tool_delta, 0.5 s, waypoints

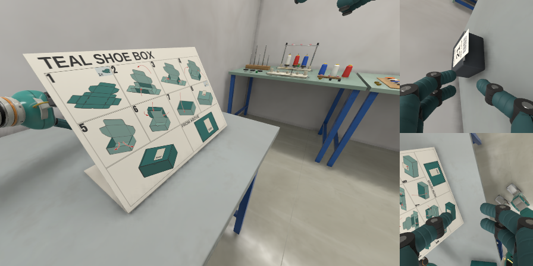R 154 -52 240, -24 96 15, 61 27 -74, 37, tips 0 -27 145, 12 26 147, -12 27 146. L -359 170 423, 17 32 93, 21 91 -35, 27, tips 0 22 146, 12 -21 146, -12 -21 147. Base. Head 0 32. Camera 1060, 0 52 85, 100 0 0

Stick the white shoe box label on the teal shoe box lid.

R500500500500500500500t500500500i500500500m500500500 L525498582500499499501t500500500i500500500m500501500 B500500500
